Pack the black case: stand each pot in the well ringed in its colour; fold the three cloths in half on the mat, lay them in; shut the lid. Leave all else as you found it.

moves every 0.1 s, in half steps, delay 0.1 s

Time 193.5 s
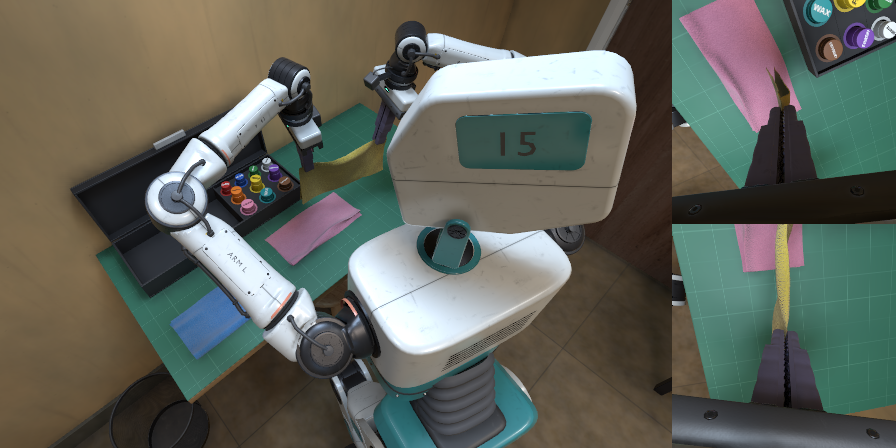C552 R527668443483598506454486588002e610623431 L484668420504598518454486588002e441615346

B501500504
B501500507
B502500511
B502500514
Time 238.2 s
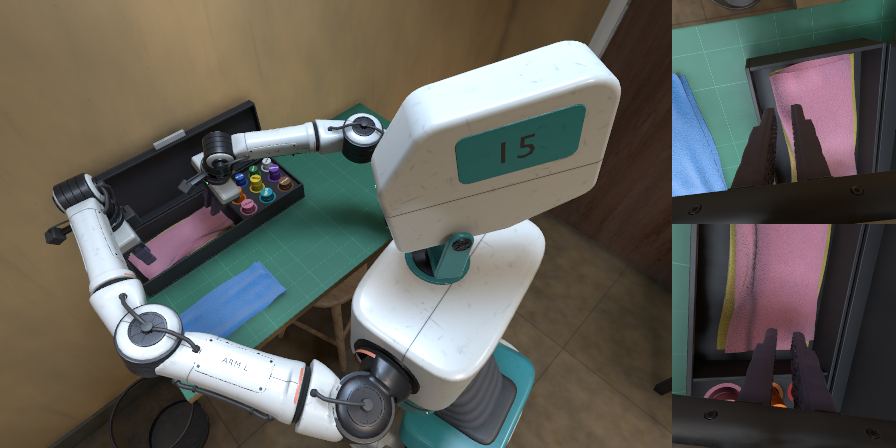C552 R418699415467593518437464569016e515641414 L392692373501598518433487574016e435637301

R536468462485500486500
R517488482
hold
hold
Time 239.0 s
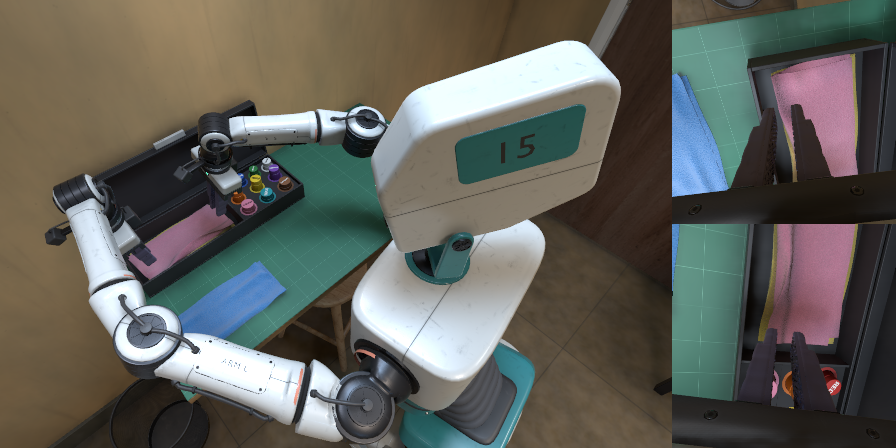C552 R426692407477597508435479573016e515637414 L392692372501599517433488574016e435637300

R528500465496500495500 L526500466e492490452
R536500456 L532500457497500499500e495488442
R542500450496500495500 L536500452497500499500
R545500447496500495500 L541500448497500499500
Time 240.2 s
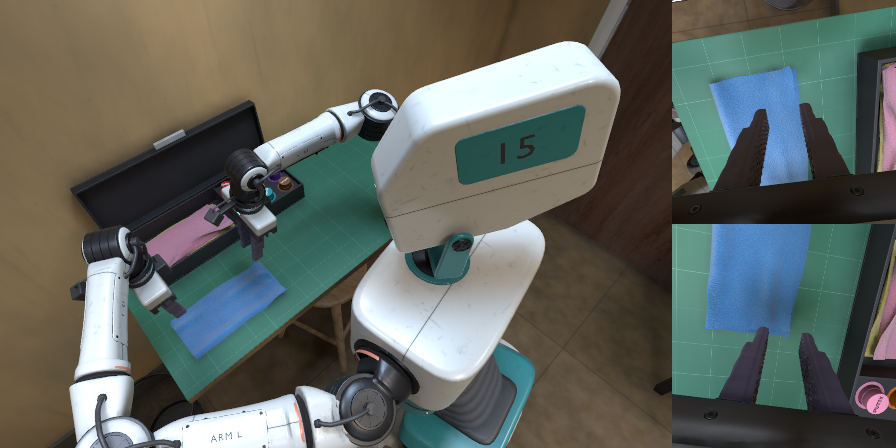C552 R452695376486599501433490574034e521632421 L415695342502599512433492574034e436638262

R542528450496500495500 L536528452
R539530453496500495500 L535530454
R536530456496500495500 L532530457497500499500
R530530464 L526528466
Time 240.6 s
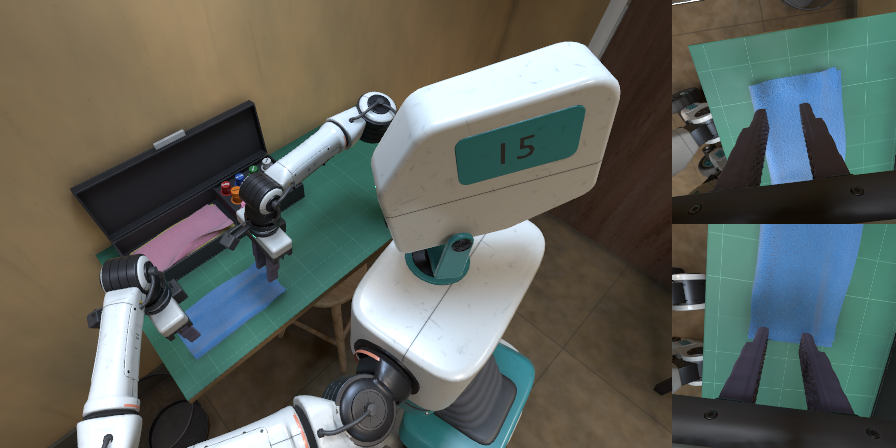C552 R461701365489599498433494574034e520633420 L423701331503599510433494574034e439641251

R523526473 L521524474
R515522482 L513520483
R509518489 L507518489
hold
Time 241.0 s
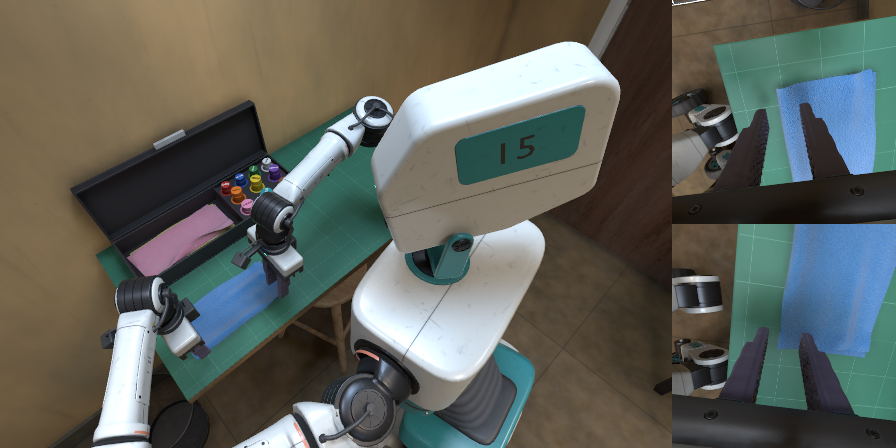C552 R466707359490600498433495574034e519635420 L428706325503600509433495574034e441644245

hold
R500500500 L500500500
hold
R500504500 L500502500
R500514500 L502514499
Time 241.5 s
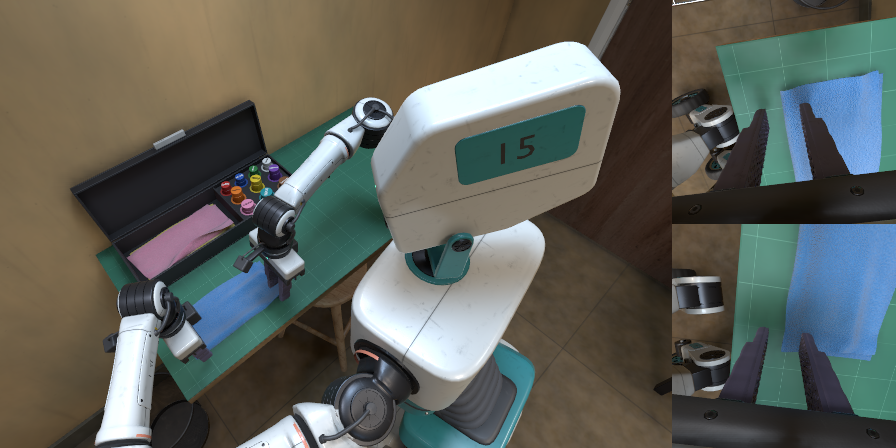C552 R466708359491600497433496574034e519636420 L428708325503600509433495574034e442645245

R499526498501500502500 L502526499
R499530498 L500530500503500501500
R499526498 L500526500
R500520500 L500520500500500500500
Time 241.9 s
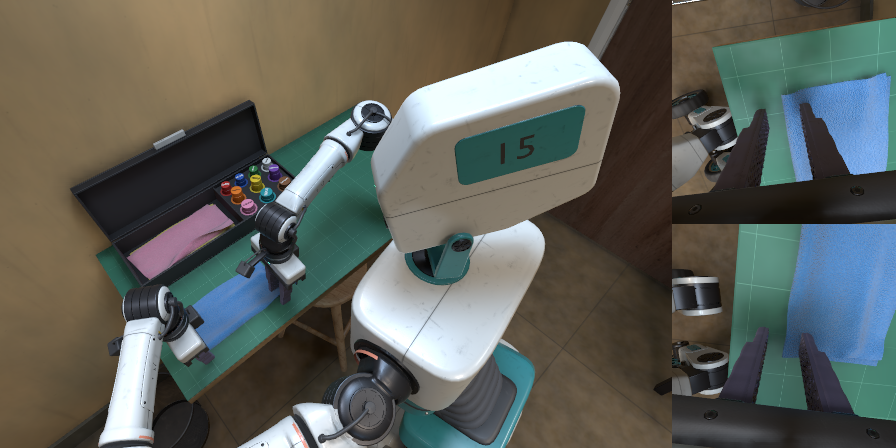C552 R466713358490599498433495574034e518638420 L428712325503599510433495574034e442646244

R500514500 L500514500
R499506503
L499502503
R498504505 L497504503
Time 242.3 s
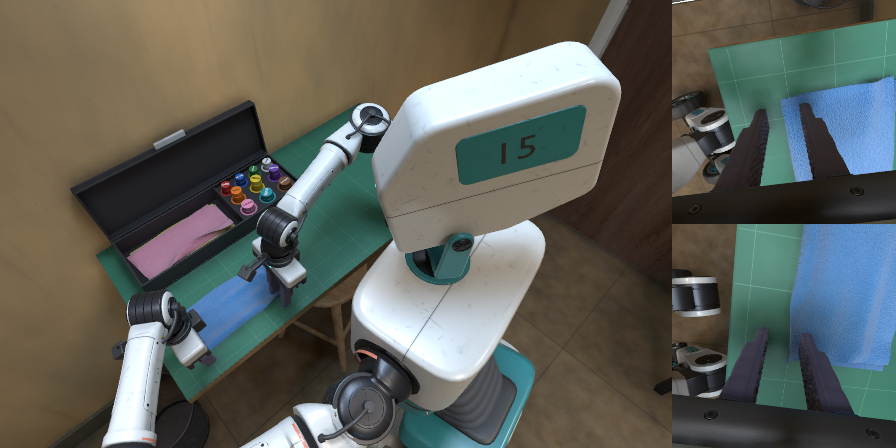C552 R466715358490599498433495574034e518639420 L428715324503599510433495574034e442647244

R496504506502500499496 L497504503500500500496
R496504506 L497502503
R496504506500500500491 L497502503500500500491
R494504506 L496502506
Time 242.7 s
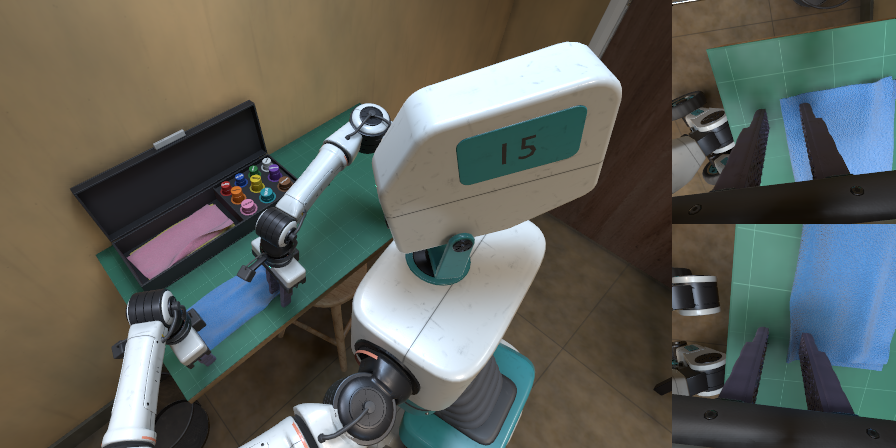C552 R466715358490599498433495574033e518639419 L428715325503600510433495574034e441647245

R495504504501500502496 L497502503502500499496
R495504504503500501500 L497502503503500501500
R495504504503500501496 L497502503501500502496
L498502505501500502500
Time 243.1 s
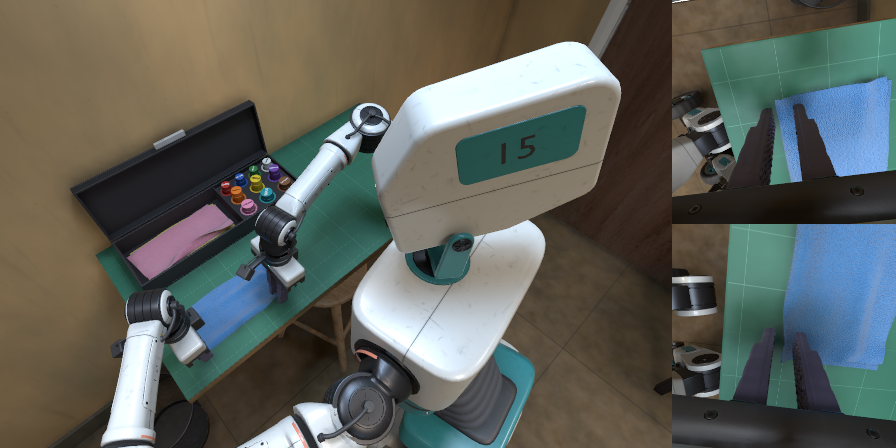C552 R465715359489599499433494574020e518639419 L427715326502599511433493574021e441647245

R495504504501500502496 L498502505503500501495
R495502504 L497502503
R495502504503500501497 L495502504503500501496
R495504504503500503500 L496502506503500503500
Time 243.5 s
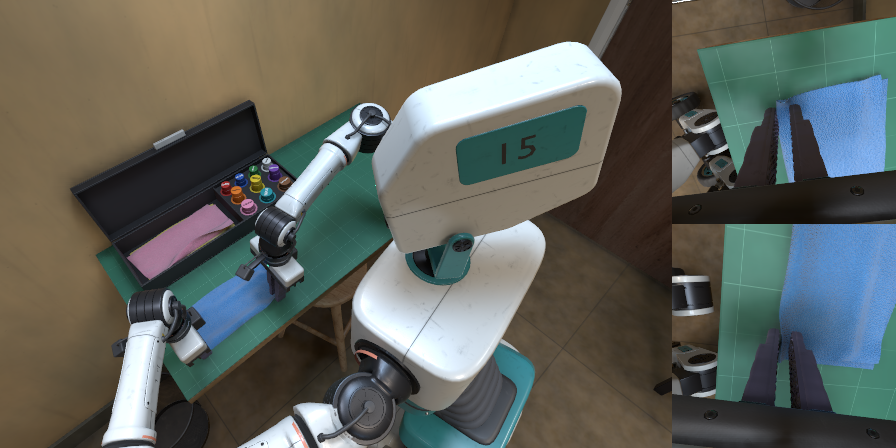C552 R465715360488599500433492574012e518639419 L427715326501599512433492574013e441647245

R495502504504500505495 L496502506506500504495
R495502504504500505500 L496502506506500504495
R495502504506500504500 L497502503506500504500
R495502504 L497502503
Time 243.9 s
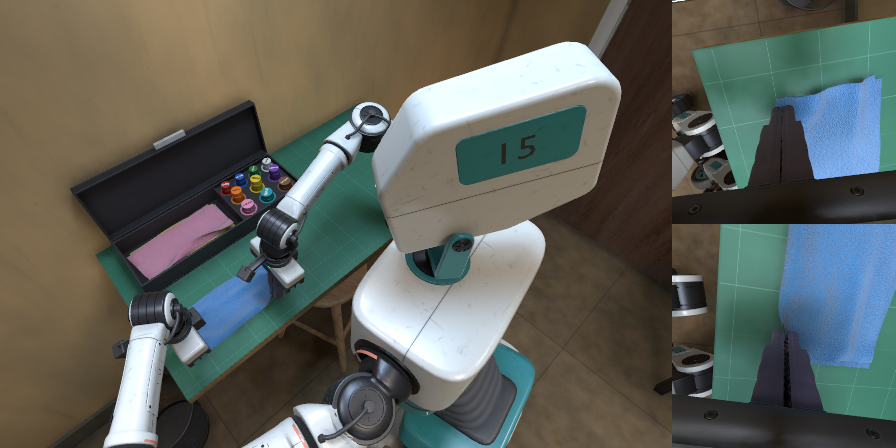C552 R464715360486599503433488574002e518638419 L427715327498599514433488574000e442647244

L497502503
R497502503
hold
L499502503
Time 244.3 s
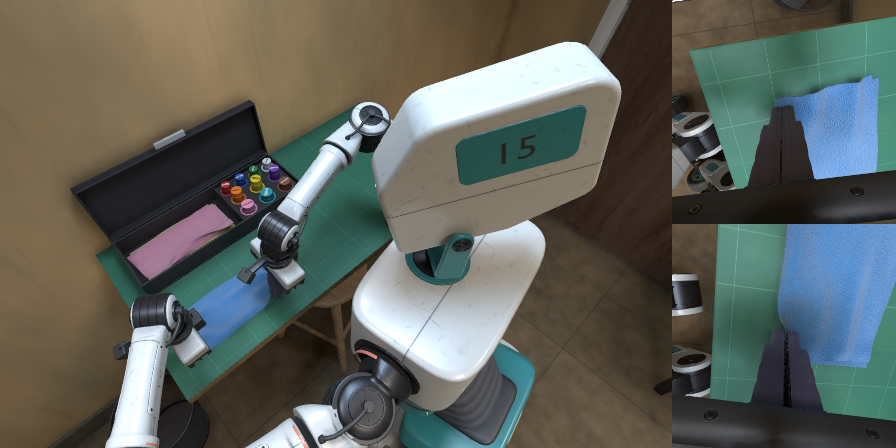C552 R464715361485599504434487574002e518637418 L426715328497599516433486573000e442648243

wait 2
L499496503e499490504
L498490501497500499536
L502486493494500496500
L508484487492500494500
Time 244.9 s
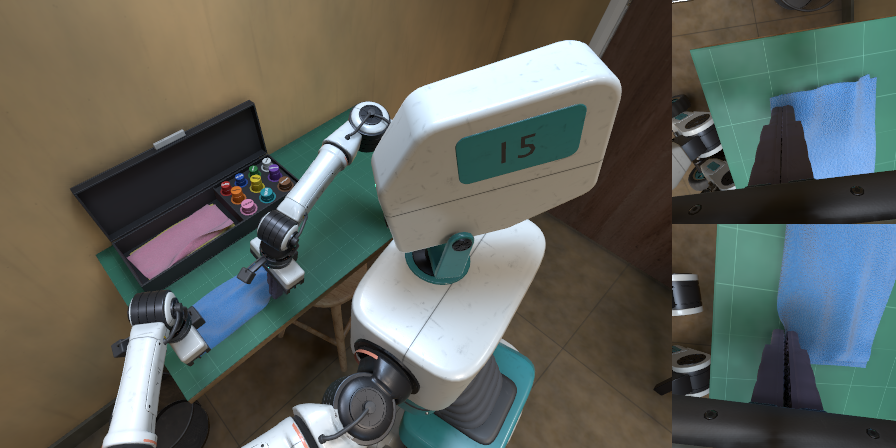C552 R463715361485599504434487574002e518637418 L426714328498599515433487573000e442646244

L509488484490500497500
L506496485491500499500
L503500490495500498500
L501500497
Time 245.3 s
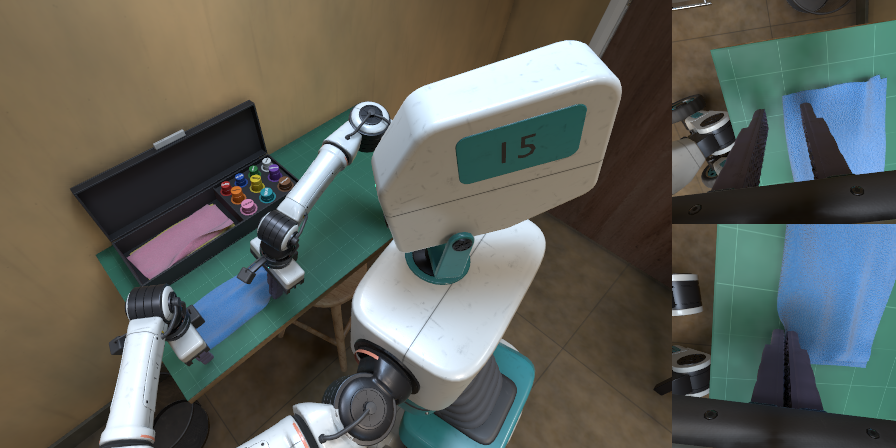C552 R463715361485599504434487574002e518637418 L428712324500600508433494574036e442645245

hold
hold
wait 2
L499512503
L498522505
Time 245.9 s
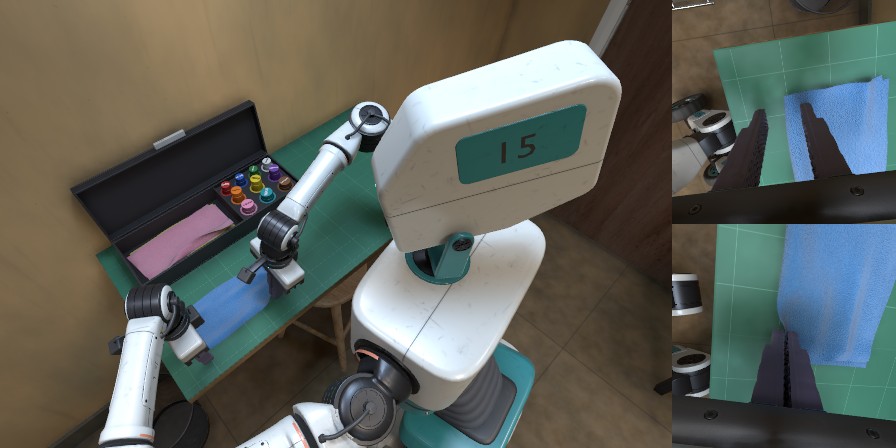C552 R463715361485599504434487574002e517637418 L428712324501600508433495574036e441645245

L498522505
L499514503500500500495
L498506501
L498504501500500500491
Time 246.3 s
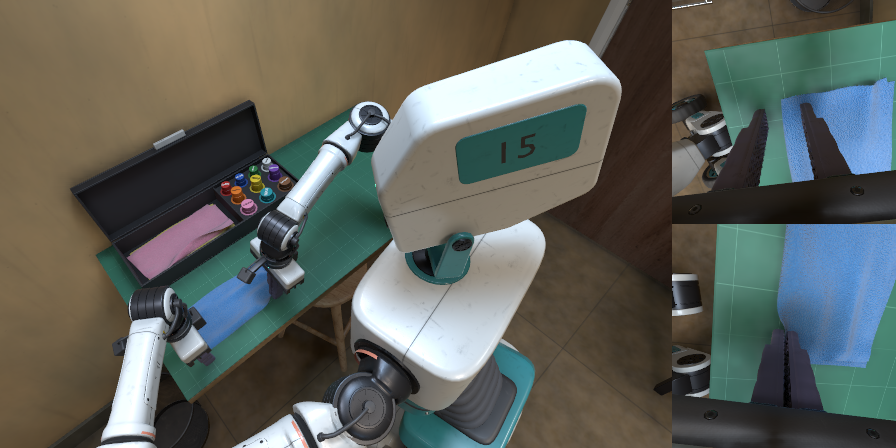C552 R463715361485599504434487574002e517637418 L428715325501600508433495574036e441646246

L497504503
L495504504501500502491
L497504503
L498504501502500499495
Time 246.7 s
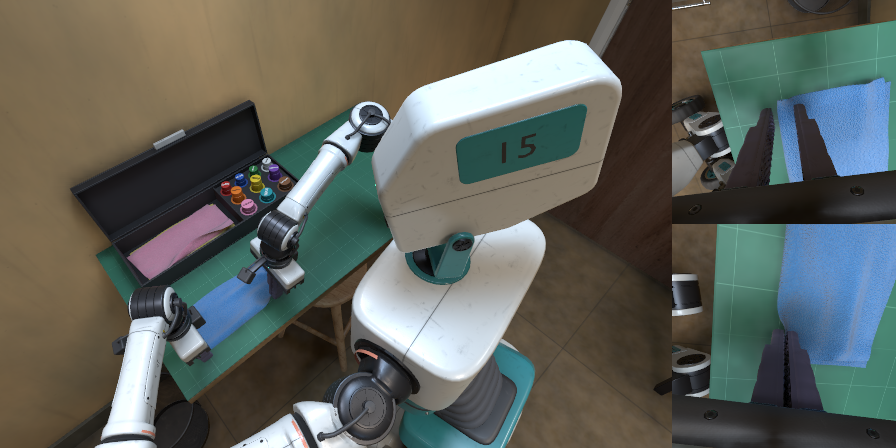C552 R463715361485599504434487574002e517637418 L427715326500600508433494574022e441646246

L497504503503500501500
L497504503501500502495
L497504503501500502500
L497504503503500501496
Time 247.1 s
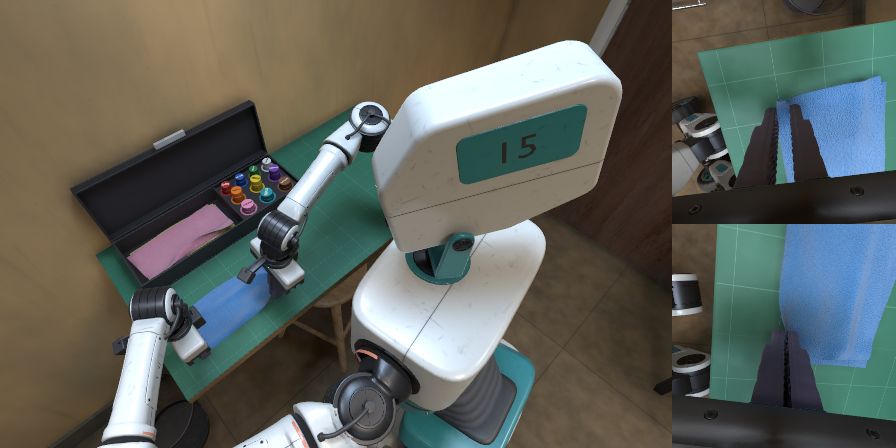C552 R463715361485599504434486574002e517637418 L426715326499600510433492574013e441646246

L495504504
L495504504503500503495
L495504504503500503495
L495506504
